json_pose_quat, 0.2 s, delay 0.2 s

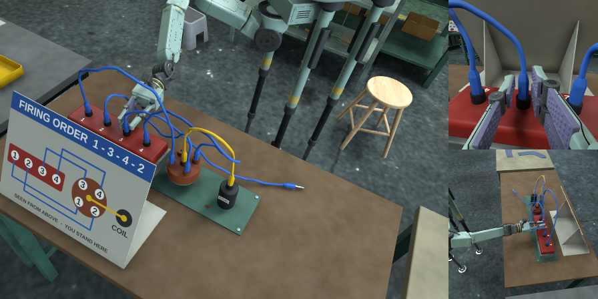R 851 326 986, 66 75 -6, 75 -66 1, 23. Base. Camera 940 1063 1742, -33 -56 -76, -92 36 13
{"arm": {"position": [0.851, 0.326, 0.986], "rotation": [0.278, -0.664, -0.302, -0.625], "gripper": 0.023}, "base": [0.000, 0.000, 0.000]}

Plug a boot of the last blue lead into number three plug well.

{"arm": {"position": [0.808, 0.270, 1.017], "rotation": [0.302, -0.642, -0.180, -0.682], "gripper": 0.032}}
